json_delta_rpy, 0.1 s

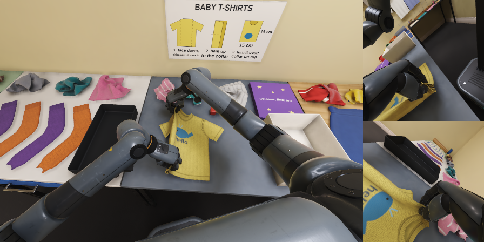R 627 -115 78, 0 -1 -100, 30 95 -1, 0, tips 17 41 122, 24 58 124, 6 57 124, -13 53 121. L 354 -28 78, 0 0 -100, 30 95 0, 0, tips 17 -44 121, 25 -59 124, 6 -58 124, -13 -54 121. Base. Head -14 53. Camera 123 -18 663, 59 -15 -79, -25 -97 0

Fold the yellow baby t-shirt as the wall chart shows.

{"right": {"position": {"x": 0.1, "y": 2.7, "z": 8.9}}, "left": {"position": {"x": 0.4, "y": 2.4, "z": 9.0}}}
